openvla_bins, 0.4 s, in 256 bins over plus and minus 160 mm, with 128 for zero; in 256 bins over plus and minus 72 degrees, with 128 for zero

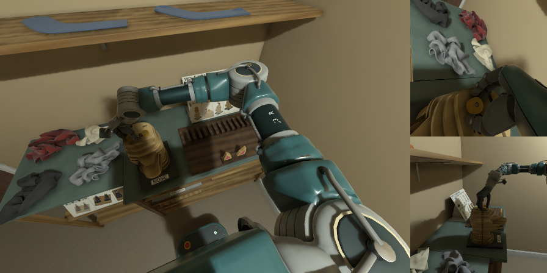R -309 2 558, 1 59 81, -94 -28 21, 30, tips 14 24 124, 24 69 125, 6 68 125, -10 40 60, -22 39 55. Base. Head -20 53. Camera 723, 0 -59 -80

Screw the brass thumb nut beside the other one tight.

128 127 128 127 94 81 74 128 130 128 128 126 128 128 127 128 128 128 130 128 128 130 128 128 128 128 128
